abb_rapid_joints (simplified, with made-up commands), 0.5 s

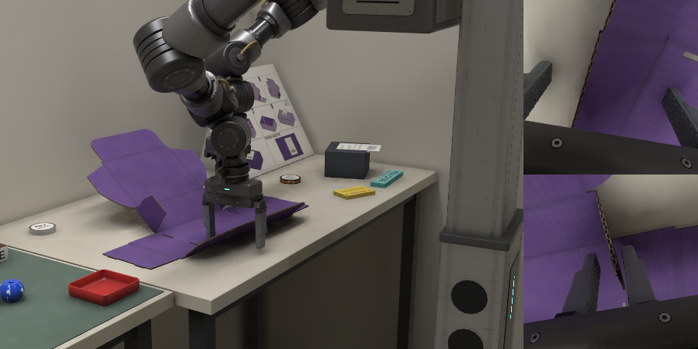R joints 66 16 -111 80 -57 -25 -15, 489 -148 61, 12 -3 -99, -21 -98 0, 24. L joints 55 5 -109 80 -63 -29 66, 360 52 17, -4 0 -100, 99 -12 -4, 109. Torso joints 943. Base. Camera -333 1409 540, 41 -88 -25, -91 -42 0
T_ROB_R: MoveAbsJ [65.7,16.0,-111.1,80.1,-56.6,-25.1,-15.4], v10, fine, tool0;
T_ROB_R: g_MoveTo 23.6;
T_ROB_L: MoveAbsJ [54.9,5.3,-108.8,79.9,-62.6,-28.5,66.4], v10, fine, tool0;
T_ROB_L: g_MoveTo 109.4;
Set_torso [943.2];
Set_base [0.0,0.0,0.0];

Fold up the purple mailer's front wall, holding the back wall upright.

T_ROB_R: MoveAbsJ [65.7,15.9,-111.1,79.7,-56.5,-25.0,-15.6], v10, fine, tool0;
T_ROB_R: g_MoveTo 11.6;
T_ROB_L: MoveAbsJ [54.5,4.6,-108.8,77.1,-62.5,-25.6,64.2], v30, fine, tool0;
T_ROB_L: g_MoveTo 109.9;
